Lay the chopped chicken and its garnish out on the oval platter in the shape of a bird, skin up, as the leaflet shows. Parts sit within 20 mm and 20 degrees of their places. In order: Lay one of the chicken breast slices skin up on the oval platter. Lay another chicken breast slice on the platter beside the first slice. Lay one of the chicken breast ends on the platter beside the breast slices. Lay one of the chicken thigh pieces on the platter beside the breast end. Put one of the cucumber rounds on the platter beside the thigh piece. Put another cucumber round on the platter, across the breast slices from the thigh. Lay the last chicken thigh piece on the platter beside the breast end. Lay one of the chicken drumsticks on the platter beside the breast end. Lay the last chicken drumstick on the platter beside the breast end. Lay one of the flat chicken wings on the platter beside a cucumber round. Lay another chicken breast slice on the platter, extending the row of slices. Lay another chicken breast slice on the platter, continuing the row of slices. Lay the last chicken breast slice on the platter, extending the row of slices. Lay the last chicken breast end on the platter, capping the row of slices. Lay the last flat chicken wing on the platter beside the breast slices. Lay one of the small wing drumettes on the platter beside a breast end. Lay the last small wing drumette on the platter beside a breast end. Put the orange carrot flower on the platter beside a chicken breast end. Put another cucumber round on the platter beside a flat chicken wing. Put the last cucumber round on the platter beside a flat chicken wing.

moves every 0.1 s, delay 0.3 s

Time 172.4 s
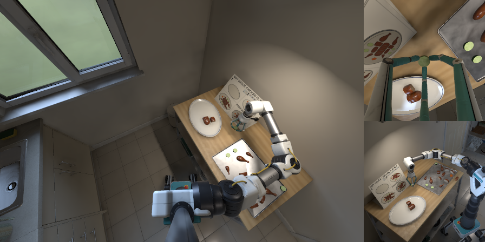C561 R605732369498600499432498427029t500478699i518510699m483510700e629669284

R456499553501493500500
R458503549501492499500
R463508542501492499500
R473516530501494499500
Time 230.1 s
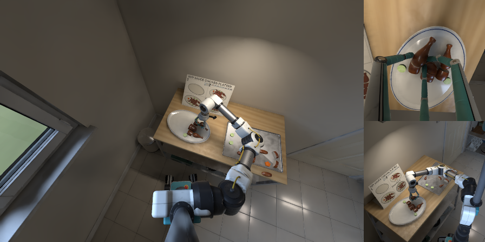C561 R536738375500600500428500430031t500460700i512506699m489507699e602677316

R499514499
R499506499
hold
hold
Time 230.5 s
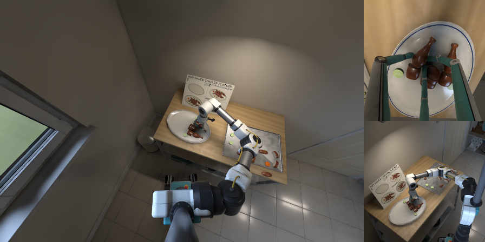C561 R535747375500600500427500431031t500460700i512506699m489507699e601681315

hold
Rt500491500i498501501m500500501
Rt500491501i496501501m501499501
Rt500491501i495502501m501499501
Rt500491500i499500500m500500501
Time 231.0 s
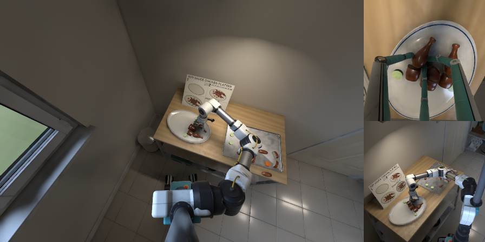C561 R535748375500600500427500431031t500460700i512506699m489507699e601682315

Ri502499500m499500500
Rt500495499
Ri502500500
hold
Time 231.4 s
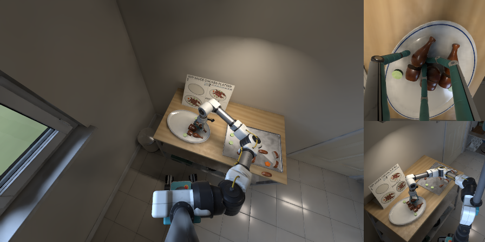C561 R535748375500600500428500431038t500447700i509507700m489506700e601682315

hold
R498487498
R499475496
R506462489500498500500
R517459480500497500500
R531466470500495500500
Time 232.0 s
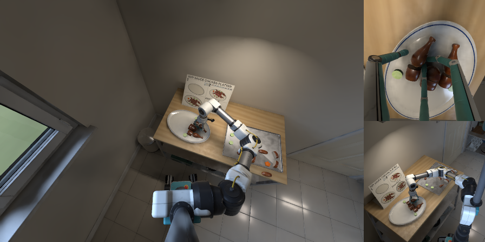C561 R535747375500600500428500431042t500444700i511507700m488506700e601682315

R542479461500494499500
R549489457499493499500
R552495454499492500500
R553498455499492500500
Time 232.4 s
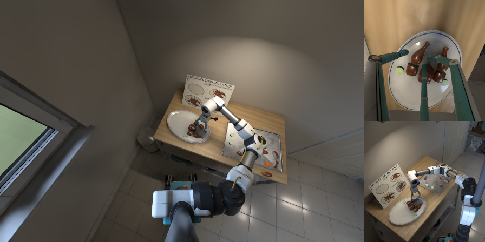C561 R540735370499600501430500429042t500444700i511507700m488506700e607677312

R553498454499492500500
R552498454499493500500
R552498455500493500500
R552499455500493500500
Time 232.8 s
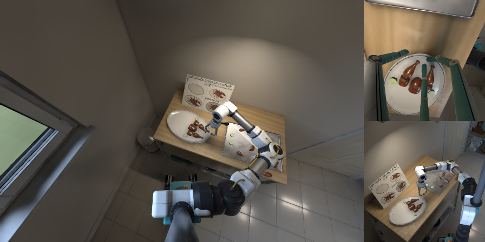C561 R557733356500600501436500423042t500444700i511507700m488506700e622672296

R552499455500492499500
R552499455499492499500
R552498455499493500500
R553498454499493500500
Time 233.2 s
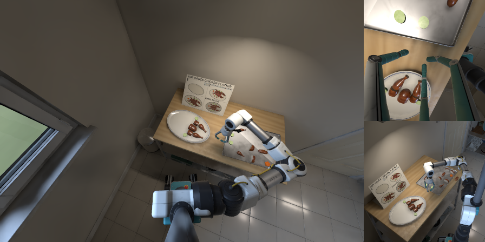C561 R575733341499600501443500418042t500444700i511507700m488506700e634663275

R553498454500493500500e500449433
R553498455500493500500e495452435
R552498455500493500500e490455439
R552499455500493500500
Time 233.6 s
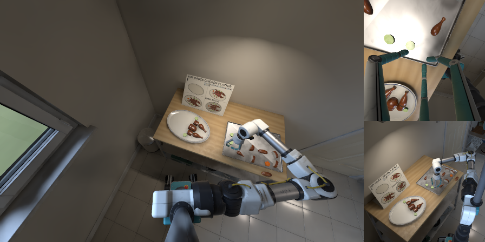C561 R590733328500600500449500414042t500444700i511507700m488506700e639647252

R552499455500493500500
R553498455500492500500
R553498455500492499500
R553498455500492499500e482482459
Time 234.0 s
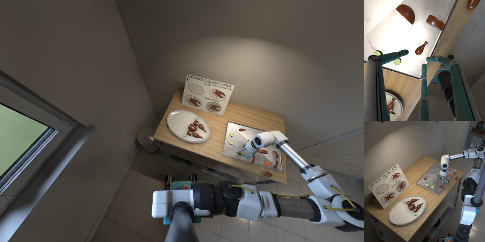C561 R610733312500600500458500409042t500444700i511507700m488506700e637631232

R553499455500493499500e483489462
R553500455500493500500e485494465
R552501455500493500500e487498470
R548505459500492500500
